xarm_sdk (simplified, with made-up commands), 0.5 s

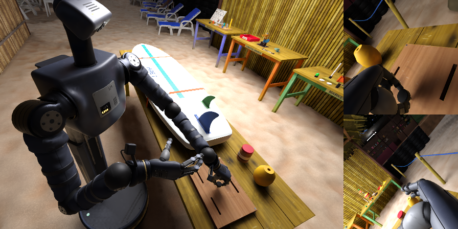R 488 -69 453, 15 98 -10, 99 -15 -1, 96, tips 15 -12 123, 21 106 124, 4 106 125, -13 107 122, -28 104 102. L 677 112 68, 0 0 -100, -97 -23 0, 12, tips 15 -28 124, 15 -66 125, 7 -44 64, -9 -41 57, -21 -41 52. Base. Camera 555 -428 895, -25 73 -64, 91 40 9
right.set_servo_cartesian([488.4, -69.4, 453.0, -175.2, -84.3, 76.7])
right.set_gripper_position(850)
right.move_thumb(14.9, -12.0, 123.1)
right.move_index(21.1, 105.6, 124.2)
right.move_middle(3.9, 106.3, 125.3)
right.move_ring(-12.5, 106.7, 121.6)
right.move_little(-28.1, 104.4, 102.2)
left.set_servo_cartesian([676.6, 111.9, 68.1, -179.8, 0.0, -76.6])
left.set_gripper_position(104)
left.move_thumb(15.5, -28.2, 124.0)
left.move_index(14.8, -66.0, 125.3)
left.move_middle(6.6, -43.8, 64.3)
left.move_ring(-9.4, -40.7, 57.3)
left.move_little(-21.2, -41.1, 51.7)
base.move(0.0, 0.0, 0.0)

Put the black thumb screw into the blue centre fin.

right.set_servo_cartesian([488.2, -69.3, 453.1, -175.4, -84.3, 76.9])
left.set_servo_cartesian([657.8, 132.2, 161.1, -180.2, 0.0, -75.3])
left.set_gripper_position(0)
left.move_thumb(16.3, -40.7, 120.1)
left.move_index(16.8, -52.5, 121.2)
left.move_middle(6.6, -44.8, 62.8)
left.move_ring(-10.2, -42.5, 56.0)
left.move_little(-20.8, -41.0, 51.6)
base.move(0.1, 0.0, 0.0)
